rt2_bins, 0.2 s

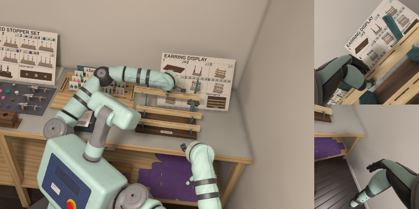R 358 -351 195, -23 13 -97, 84 -48 -26, 81, tips 13 -10 103, 18 89 104, 3 90 105. L 690 70 195, 12 8 -99, -80 -59 -15, 18, tips 12 -24 104, 18 -54 105, 4 -54 105. Base. Camera -275 -558 1089, 62 44 -65, 65 -75 11

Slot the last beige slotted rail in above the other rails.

0 128 128 128 128 128 128 0 128 128 128 128 128 128 128 128 128 142 122 113 128 128 127 246 128 128 128 128 128 128 128 128 128 128 128 128
